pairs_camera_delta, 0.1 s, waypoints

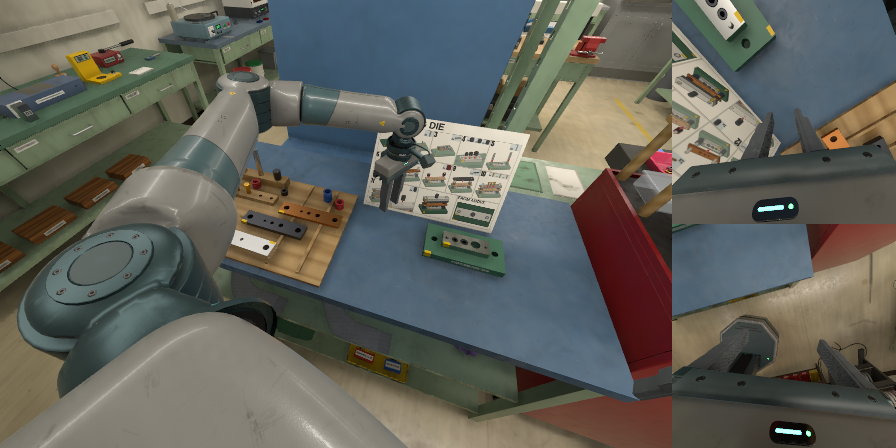R 468 257 315, 0 66 75, 74 50 -44, 128. L 157 -63 760, 1 66 75, -74 51 -44, 39. Base. Head 42 48. Camera 640, 0 -66 -75

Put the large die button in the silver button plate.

R: position x=+0 y=+0 z=+0 rotation rx=+0.0 ry=+0.1 rz=-0.1 | L: position x=-45 y=-16 z=+15 rotation rx=-0.5 ry=+3.8 rz=+4.3 | base forward=+0 left=+0 turn_left=+0.0
